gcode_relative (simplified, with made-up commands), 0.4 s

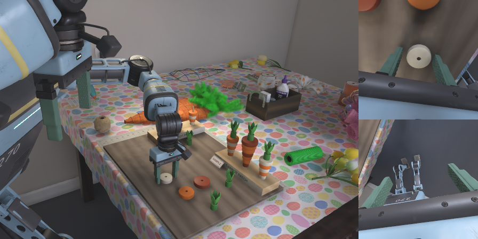R 378 -210 455, 0 0 -100, 0 -100 0, 110. L 490 198 29, 0 0 -100, -75 -66 1, 59. Base. Camera 610 -663 704, -9 88 -46, 99 12 5

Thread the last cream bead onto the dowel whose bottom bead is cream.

T2 G91 G1 X0.2 Y0.7 Z0.7 A0.0 B0.0 C0.0 S35.3
